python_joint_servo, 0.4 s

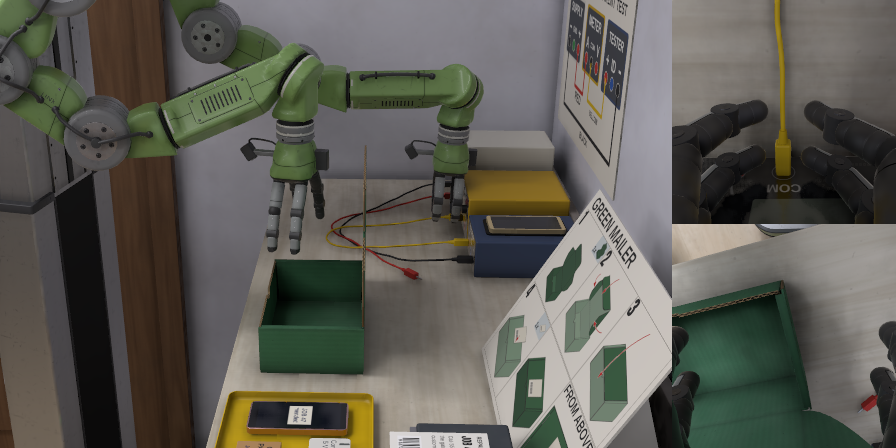R joints -22 -40 78 73 58 -146 -10, 381 -76 138, 0 0 -100, 0 100 0, 126, tips 18 -74 147, 18 74 147, -18 74 147, -18 -74 147. L joints 12 19 33 39 39 -116 -53, 572 303 34, -6 -1 -100, -18 98 0, 24, tips 19 21 146, 18 -19 146, -18 -21 146, -18 21 145. Torso joints 812. Base. Camera 788 -1403 719, -23 89 -38, 97 25 0
right.servo_j([-0.386, -0.695, 1.370, 1.275, 1.014, -2.539, -0.171])
right.gripper.move(0.126)
right.move_thumb(0.018, -0.074, 0.147)
right.move_index(0.018, 0.074, 0.147)
right.move_middle(-0.018, 0.074, 0.147)
right.move_ring(-0.018, -0.074, 0.147)
left.servo_j([0.209, 0.334, 0.576, 0.687, 0.674, -2.031, -0.922])
left.gripper.move(0.024)
left.move_thumb(0.019, 0.021, 0.146)
left.move_index(0.018, -0.019, 0.146)
left.move_middle(-0.018, -0.021, 0.146)
left.move_ring(-0.018, 0.021, 0.145)
torso.move(0.812)
base.move(0.000, 0.000, 0.000)

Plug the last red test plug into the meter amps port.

right.servo_j([-0.385, -0.693, 1.369, 1.273, 1.014, -2.539, -0.172])
left.servo_j([0.209, 0.335, 0.574, 0.687, 0.673, -2.029, -0.923])
left.gripper.move(0.043)
left.move_thumb(0.019, 0.029, 0.146)
left.move_index(0.018, -0.029, 0.146)
left.move_middle(-0.018, -0.030, 0.147)
left.move_ring(-0.018, 0.029, 0.147)
